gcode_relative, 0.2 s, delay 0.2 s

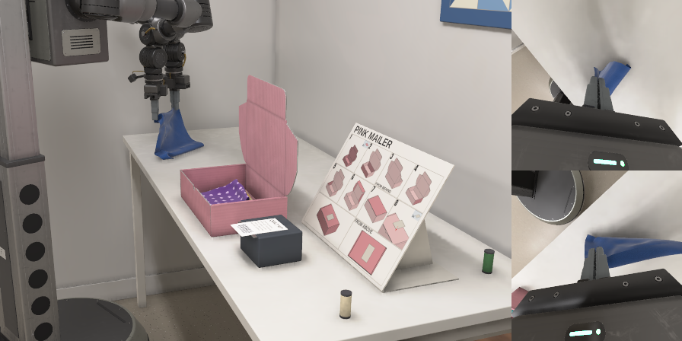R 422 25 933, 0 1 -100, 75 67 1, 2. L 582 124 933, 1 0 -100, 48 -88 0, 2. Base. Camera -855 -1849 1412, 66 70 -29, 73 -69 1

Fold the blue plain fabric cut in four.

T1 G91 G1 X-1.9 Y-8.6 Z20.2 A0.1 B-0.1 C1.5 S2.1
T2 G91 G1 X-7.5 Y-0.2 Z20.3 A-0.3 B0.3 C4.0 S0.0
